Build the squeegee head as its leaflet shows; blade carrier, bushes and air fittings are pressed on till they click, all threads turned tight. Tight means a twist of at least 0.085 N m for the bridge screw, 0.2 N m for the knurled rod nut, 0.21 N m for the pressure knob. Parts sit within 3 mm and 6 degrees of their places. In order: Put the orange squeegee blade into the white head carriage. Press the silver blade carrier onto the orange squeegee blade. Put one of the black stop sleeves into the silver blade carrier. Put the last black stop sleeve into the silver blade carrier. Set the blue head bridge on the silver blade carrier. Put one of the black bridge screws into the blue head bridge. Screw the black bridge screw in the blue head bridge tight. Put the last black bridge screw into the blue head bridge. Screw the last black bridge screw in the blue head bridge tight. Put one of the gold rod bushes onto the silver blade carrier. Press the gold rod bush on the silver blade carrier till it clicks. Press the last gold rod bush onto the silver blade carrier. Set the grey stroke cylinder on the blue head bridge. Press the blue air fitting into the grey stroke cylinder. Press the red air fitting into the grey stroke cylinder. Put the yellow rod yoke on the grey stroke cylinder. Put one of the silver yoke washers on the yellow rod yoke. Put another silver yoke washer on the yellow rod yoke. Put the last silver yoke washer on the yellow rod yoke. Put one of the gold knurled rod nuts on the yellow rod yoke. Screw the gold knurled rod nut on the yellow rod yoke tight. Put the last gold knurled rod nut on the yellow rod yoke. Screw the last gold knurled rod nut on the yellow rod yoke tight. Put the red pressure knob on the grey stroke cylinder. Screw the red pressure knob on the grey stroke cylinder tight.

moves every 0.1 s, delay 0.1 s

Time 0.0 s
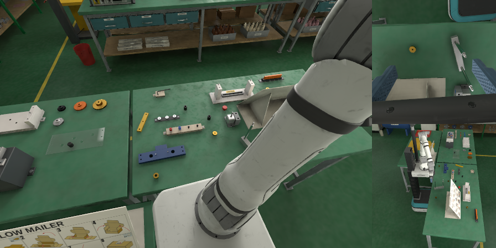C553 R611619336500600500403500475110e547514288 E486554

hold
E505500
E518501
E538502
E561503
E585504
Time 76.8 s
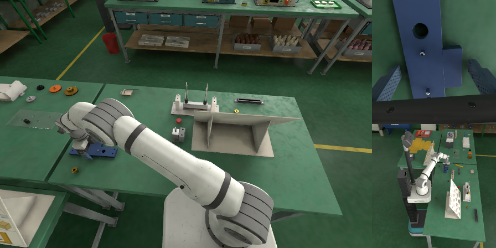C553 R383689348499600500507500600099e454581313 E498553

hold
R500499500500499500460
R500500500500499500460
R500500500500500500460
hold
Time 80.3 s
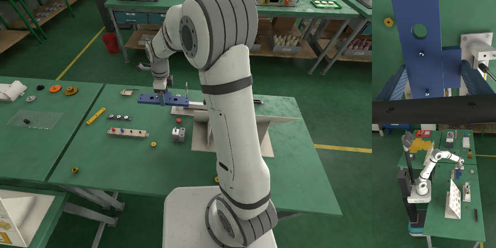C553 R477633389499600500509500600075e513528317 E498553

R542484517
R531494513
R519505508
R509511504
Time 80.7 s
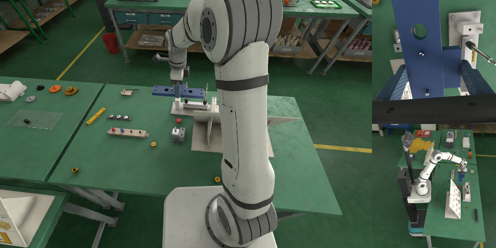C553 R492629396499600501510500600075e521526318 E498553

R503510501
R500506500
hold
hold
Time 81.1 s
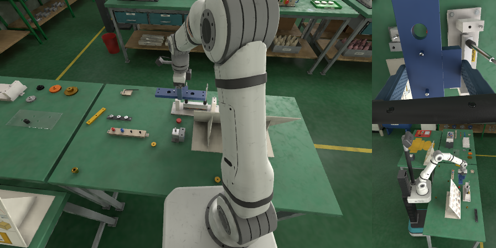C553 R494633396499600501510499600075e521528320 E498553

R500498500
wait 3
R506498507
R513499516
R521500528
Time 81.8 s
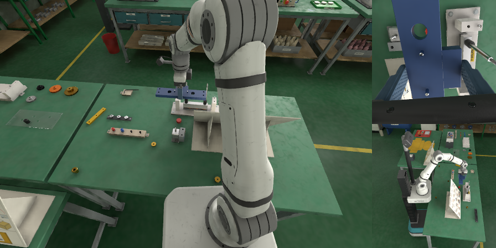C553 R495633399499600501509499600075e522528321 E498553

R527500535
R529500538
R530500539
R529500537
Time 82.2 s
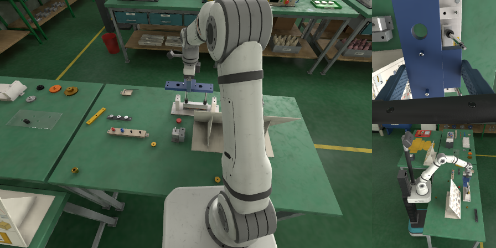C553 R505634412499600500510500600075e524534329 E498553

R526501534
R517503522500501499500
R508505511
R502504502
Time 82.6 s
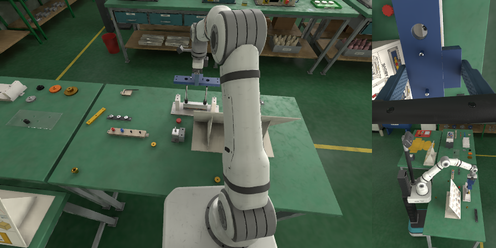C553 R514636424500600500510500599075e528541338 E498553

R501503500
R500505499
R500508499
R499510499
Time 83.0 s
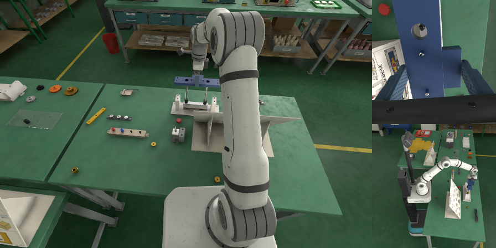C553 R514638425500600500510500599075e528543340 E498553

R500508499
hold
R500499499
hold
